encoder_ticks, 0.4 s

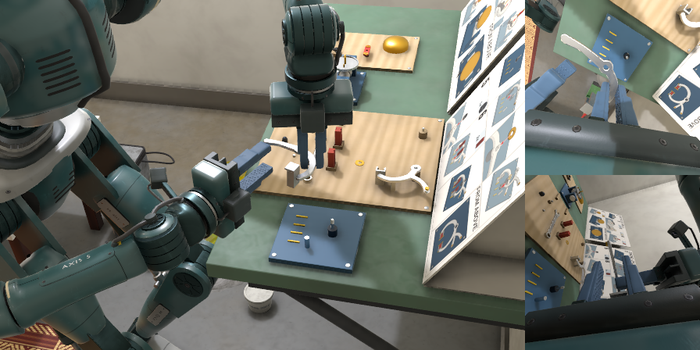R joints 39 47 -50 109 -46 30 -164, 456 -31 962, 22 98 0, 0 0 100, 30. L joints 107 6 -102 65 111 -87 -6, 525 -5 967, -1 -3 -100, 89 45 -2, 11. Torso joints 321. Base. Camera 892 -768 1641, -39 66 -64, 89 45 -8
2487,2582,1477,3293,1530,2392,187,30,3260,2115,883,2787,3310,1059,1977,11,321,0,0,2048

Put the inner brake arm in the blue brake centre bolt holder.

2531,2490,1432,3259,1416,2348,276,30,3261,2115,884,2789,3309,1060,1978,8,321,0,0,2048
